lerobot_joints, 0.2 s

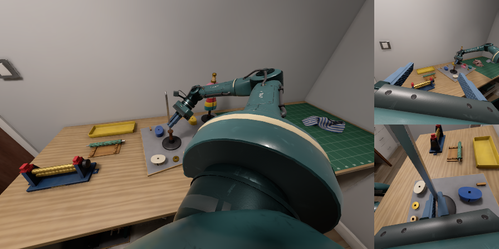R joints 35 98 -58 86 -26 63 84, 393 -479 144, 39 66 -64, 86 -50 0, 7. L joints 51 36 2 92 -67 86 -46, 497 224 431, 23 -97 -7, -96 -22 -19, 110. Torso joints 402. Base. Head -61 37. Camera 72 -77 524, 39 -70 -60, -87 -49 0
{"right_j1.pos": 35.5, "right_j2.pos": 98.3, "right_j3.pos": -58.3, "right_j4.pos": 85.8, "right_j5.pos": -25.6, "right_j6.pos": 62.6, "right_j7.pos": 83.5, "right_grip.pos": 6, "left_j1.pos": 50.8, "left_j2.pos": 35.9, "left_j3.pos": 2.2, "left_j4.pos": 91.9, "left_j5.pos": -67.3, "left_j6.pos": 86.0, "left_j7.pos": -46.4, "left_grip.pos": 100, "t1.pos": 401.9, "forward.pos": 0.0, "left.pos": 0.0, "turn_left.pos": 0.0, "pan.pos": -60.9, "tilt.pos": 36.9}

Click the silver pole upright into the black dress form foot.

{"right_j1.pos": 35.6, "right_j2.pos": 98.9, "right_j3.pos": -57.2, "right_j4.pos": 86.3, "right_j5.pos": -26.5, "right_j6.pos": 63.3, "right_j7.pos": 85.0, "right_grip.pos": 0, "left_j1.pos": 50.6, "left_j2.pos": 35.9, "left_j3.pos": 2.4, "left_j4.pos": 91.9, "left_j5.pos": -67.2, "left_j6.pos": 86.0, "left_j7.pos": -46.5, "left_grip.pos": 100, "t1.pos": 402.6, "forward.pos": 0.0, "left.pos": 0.0, "turn_left.pos": 0.0, "pan.pos": -60.9, "tilt.pos": 36.8}
